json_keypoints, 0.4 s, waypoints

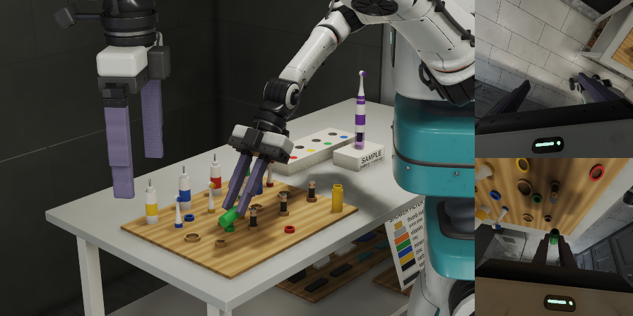R 444 -107 97, 31 56 -77, -88 47 0, 23. L 471 422 392, 0 0 -100, 0 -100 0, 128. Base. Camera 178 1340 769, 16 -92 -36, -99 -17 -2
{"right": {"points": [406.9, -175.0, 189.3, 462.6, -117.4, 97.4, 424.5, -97.0, 97.2]}, "left": {"points": [470.6, 421.7, 512.1, 470.7, 347.7, 392.1, 470.5, 495.7, 392.1]}, "base": [0.0, 0.0, 0.000]}

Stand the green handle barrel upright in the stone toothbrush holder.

{"right": {"points": [371.8, -233.6, 234.8, 405.0, -191.3, 127.1, 387.2, -181.2, 127.5]}, "left": {"points": [471.2, 421.4, 512.8, 471.3, 347.4, 392.8, 471.1, 495.4, 392.8]}, "base": [-0.6, -0.1, 0.000]}
